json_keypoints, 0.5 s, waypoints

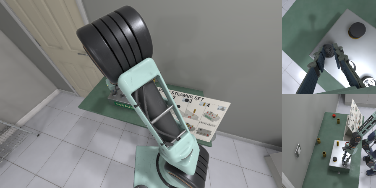R 494 370 149, 33 27 -90, 63 -78 0, 24. Camera -3 139 704, 65 3 -76, 4 -100 0
{"arm": {"points": [454.1, 337.0, 256.8, 480.6, 386.6, 148.6, 508.1, 352.9, 148.6]}}

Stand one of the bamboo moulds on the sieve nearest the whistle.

{"arm": {"points": [485.4, 232.8, 296.0, 508.3, 285.4, 187.4, 541.2, 245.0, 187.3]}}
